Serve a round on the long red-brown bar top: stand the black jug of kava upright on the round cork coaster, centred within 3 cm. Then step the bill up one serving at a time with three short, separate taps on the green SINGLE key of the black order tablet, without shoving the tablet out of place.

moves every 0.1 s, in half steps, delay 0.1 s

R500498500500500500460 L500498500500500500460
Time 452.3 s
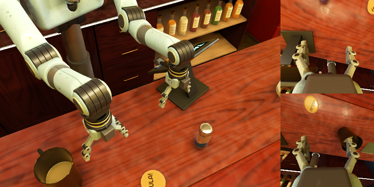C551 R473657331501600500425501434104e423628388 L530682393500600500424500434104e490639460

R498500500500500500460 L505494503498500500460
R498500498498500498460 L511486506494502499460
R497502496496502499460 L521472515488504498460
R495504495494504499460 L534454521479506497460
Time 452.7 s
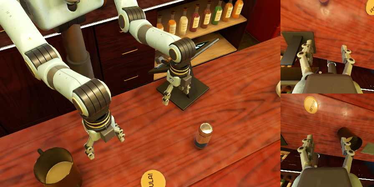C551 R473658330502600499425500434073e423628388 L532680393500600497424498435076e490640460

R491508495491504497468 L544438532473508496460
R489510492489504498500 L551426540468510493460
R484512488487506496500 L548422549466510491460
R482514489485508494500 L541424556466508491500
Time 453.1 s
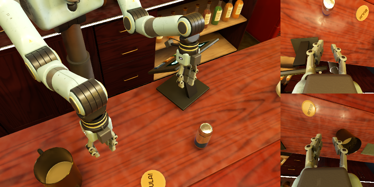C551 R471660329503600492422497437034e422632389 L542666400503597476420488442018e495646468

R476518492483508495500 L533428568467506493500
R470518493483508495500 L525436577467504495500
R467518497483508495500 L516452587471502499500
R466518501481508495500 L507472594479500505500
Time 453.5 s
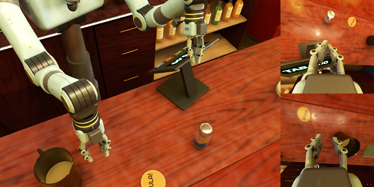C551 R466664326506598480418494443034e416641392 L548651415507588452417479449000e505653485

R460518504481510497500 L500494599486496514500
R457518509483510497500 L496516602493492521500
R454518514483508495500 L494534602500488526500
R452516516483508495500 L494544600507486529500
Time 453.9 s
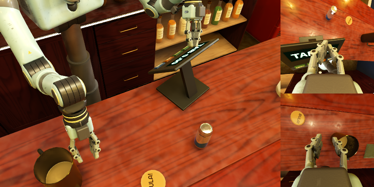C551 R457668328508594466414489449034e409652399 L549651436501583445422466447000e517657515

R450514518485508496500 L496550600511486529500
R453514520487508496500 L498552600515484528500
R456514519487506496500 L500552599517482528500
R462512518489504498500 L502550601518482525500
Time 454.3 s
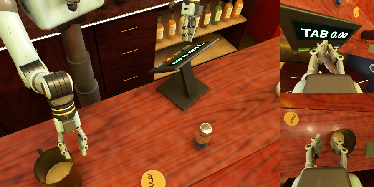C551 R447671332510589455411488456034e398662407 L548662458490587452437457436000e523648547

R470508515492504499500 L503546595520484521500
R476506512494504499500 L503538583519486517500
R483506509 L504528562516488514500
R489504506498502500500 L502516540511492508500
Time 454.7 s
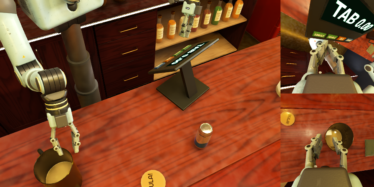C551 R441673335510586450410486459034e391667412 L548671477482591462451458423000e525631569

R492502503 L500508522
hold
hold
hold
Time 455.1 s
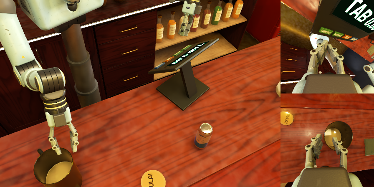C551 R440673336509586449410486460034e389668414 L548673481480591464454459421000e526624573

R504506499
R506516499
R508528497
R508536497
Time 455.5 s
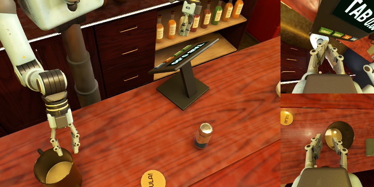C551 R441675335509586449410486460034e389668414 L548673481480591465454459421000e526624573

R505540495
R503540495
R501534496
R499526496
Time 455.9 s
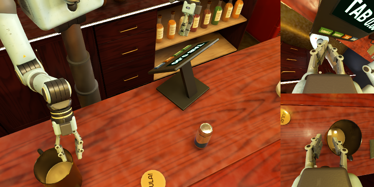C551 R442684334509586450410486460034e389669417 L548673481480591465454459421000e526624573

R497518496
R500510498
R500504500
hold
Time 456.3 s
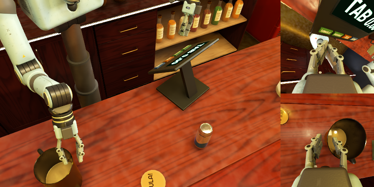C551 R442688333509586449410486460034e388669417 L548673481480591464454459421000e526624573

hold
hold
R498500500500500500466
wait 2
R500498500
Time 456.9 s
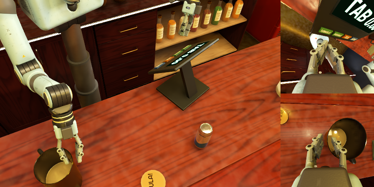C551 R442688333509586449410486460021e388670417 L548673481480591464454459421000e526624573

hold
hold
hold
hold
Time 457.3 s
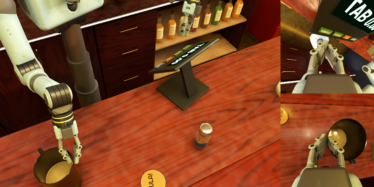C551 R442688333509586449410486459004e388669417 L548673481480591465454459421000e526624573

hold
hold
hold
R500490502
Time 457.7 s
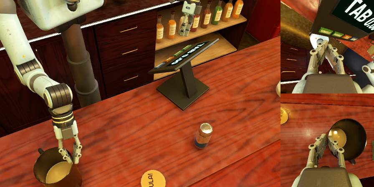C551 R442688333509586449410486459004e388669417 L548673481480591465454459421000e526624573

R500478502
R500460500
R500450500
R500454502
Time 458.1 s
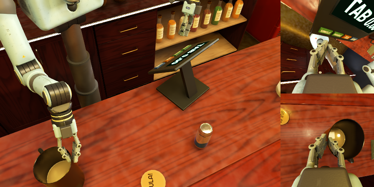C551 R442684333509586450410486460005e388669416 L548673481480591465454459421000e526624573

R498466500
R498480500
R498484502
hold
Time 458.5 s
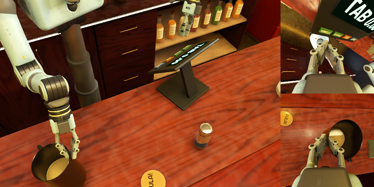C551 R442679333510586450409487459005e389668414 L548673481480591465454459421000e526624573

R500490502496500503500
hold
R498494502
hold
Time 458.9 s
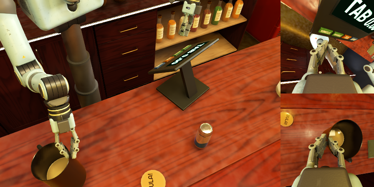C551 R442678333510586450410487460005e390668414 L548673481480591465454459421000e526624573

hold
R496492503497500505500
hold
hold
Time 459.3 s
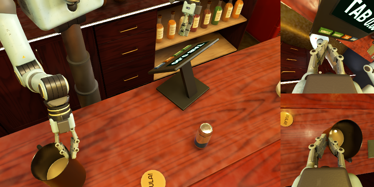C551 R442678333509586449410486460005e390668414 L548673481480591465454459421000e526624573

hold
R507494503498496502500
R515494504496492503500
R532494507496484503500
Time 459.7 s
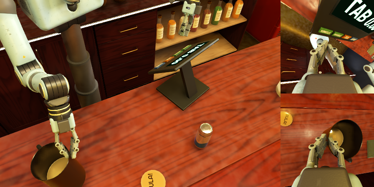C551 R442678333510586449410486459005e390668414 L548673481480591465454459421000e526624573

R546494509497478505500
R562494510497472507500
R573496511495466507500 L500500502
R577498512495462505500
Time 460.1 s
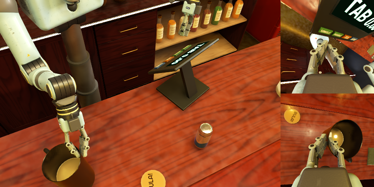C551 R452678334516585450418483445005e397667416 L548673481480591465454459421000e526624573

R577498512497462505500
R577496512497462507500
R577494512495462505500
R577494514495462505500
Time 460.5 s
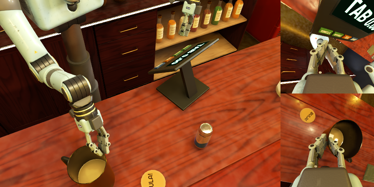C551 R469679336527585455437480425005e406664417 L549673481480591465454459421000e526624573

R577496514495462505500
R577496512495462505500
R577496512495462505500
R577494512493464505500
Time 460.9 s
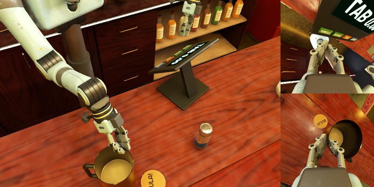C551 R487680338537585463462478410005e414659415 L549673481480591465454459421000e526624573

R575494512492464503500
R569496513494466503500 L498498502500500502500
R560498511494470503500
R546504507494476503500
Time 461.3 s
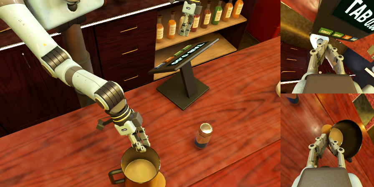C551 R503681341544585472488475404005e422651411 L549673481480591465454459421000e526624573

R531508505494484503500
R515512506494492501500
R505512505
R499510504
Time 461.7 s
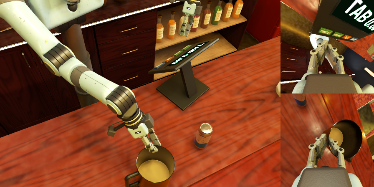C551 R511684342546586477501474404005e426646409 L549673480479591465455459421000e526625573

R498506502
R496506503
R498506502
hold
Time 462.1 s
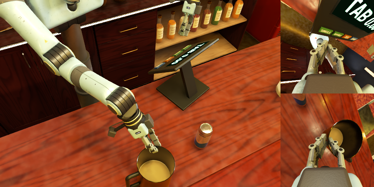C551 R511686342547585476501472404005e426647410 L548673481480591465455459421000e526625573

hold
hold
R500510500502500500522
hold
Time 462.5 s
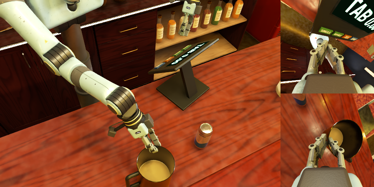C551 R511686342547585476501472404005e426647410 L548673481480591465455459421000e526625573

hold
R500502500
hold
hold
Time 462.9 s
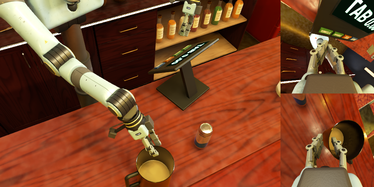C551 R512687342547585477501473404028e426647409 L549673481479591465455459421000e526625573

hold
hold
R500494500 L500500500
R496486501
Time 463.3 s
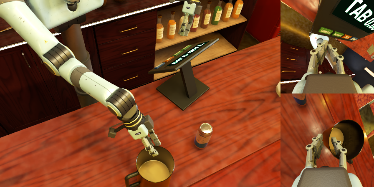C551 R511687342547585476501473404028e426647409 L549673481480591465455459421000e526625573

R494472501
R490458504
R490446504
R490442504
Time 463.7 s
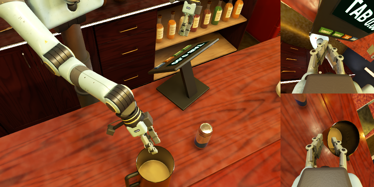C551 R510682343547585476501473404028e426647410 L549673481479591465455459421000e526625573

R492450501
R494466501
R496482501
R498492500
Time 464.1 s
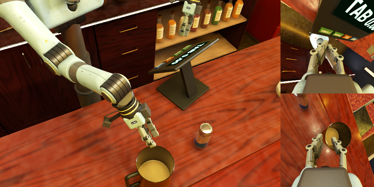C551 R509672343547585476501473404028e426646410 L549673481479591465455459421000e526625573

hold
R500498500
hold
hold
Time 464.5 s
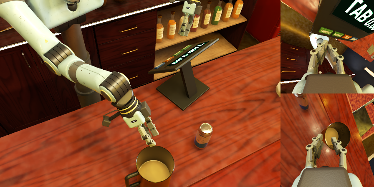C551 R508671343547585477501473404028e427646409 L549673481480591465455459421000e526625573

L495514495
L492528489
L490534487
L492532487
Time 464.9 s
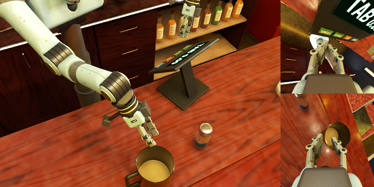C551 R508671343547585476501473404028e427646409 L548676480479591465455459421000e524630571

L500526488
L506518489
L507512491
L503506493
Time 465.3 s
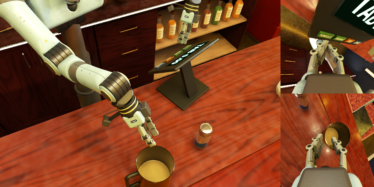C551 R508671343547585476501473404028e427646409 L548682477479591465455459421000e521639566

L507510493
L509514492
L500502498
L493488507
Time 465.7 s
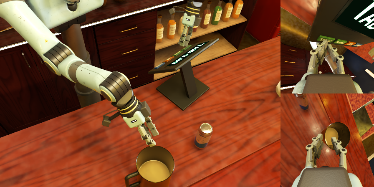C551 R508671343547585476501473404028e427646409 L549684475479591465455459421000e519644562

L493488507
L495492505
L496498503
L502502500
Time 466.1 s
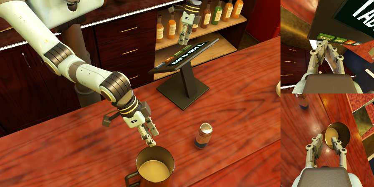C551 R508671343547585477501473404028e427646409 L548682476480591465455459421000e520641565

L507510493
L508514489
L500502498
L493488507
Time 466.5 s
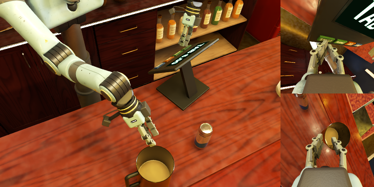C551 R508671343547585476501473404028e427646409 L549684475479591465455459421000e519644562

L491488509
hold
hold
L502502498
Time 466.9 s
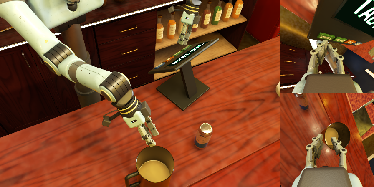C551 R508671343547585477501473404028e427646409 L548683477480591465455459421000e520641565

L507510491
L510514488
L502502498
L491486509
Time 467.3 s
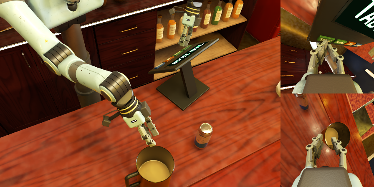C551 R508671343547585476501473404028e427646409 L549684475479591465455459421000e519644562

L487474518
L487462522
L492450526
L498446525
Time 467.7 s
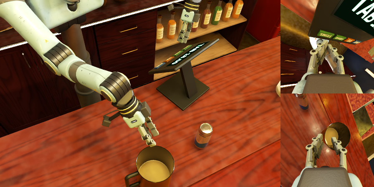C551 R509671343547585477501473404028e427646409 L547679478480591465454459421000e522635569

L501464516
hold
hold
hold
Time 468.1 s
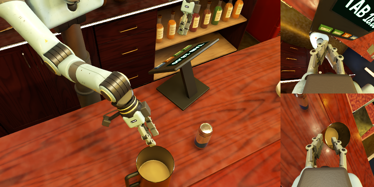C551 R508671343547585477501473404028e427646409 L547672482480591465455459421000e527620575

L498492502500500500540
L498484502500500500540
L498474500500500500540
L500468500500500500540
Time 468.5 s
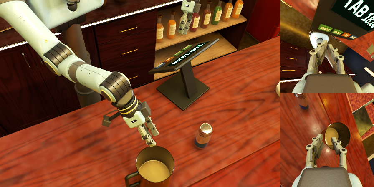C551 R508671343547585477501473404028e427646409 L547670482480591465455459421006e528617575

L500472500500500500540
L498480500500500500527
L498490500
hold
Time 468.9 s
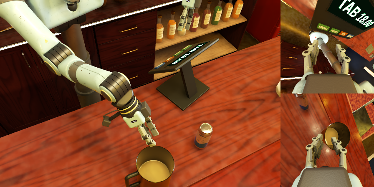C551 R509671343547585477501473404028e427646409 L547665482480591465455459421059e530610576

hold
hold
hold
hold
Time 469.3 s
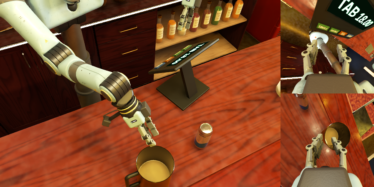C551 R509671343547585477501473404028e427646409 L547664482480591465455459421060e530609576

hold
hold
hold
hold
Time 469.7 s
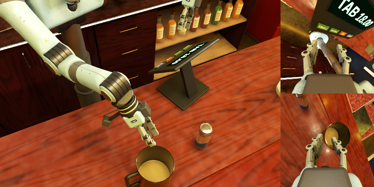C551 R508671343547585477501473404028e427646409 L547664482480591465455459421060e530609576

hold
hold
hold
hold
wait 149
done
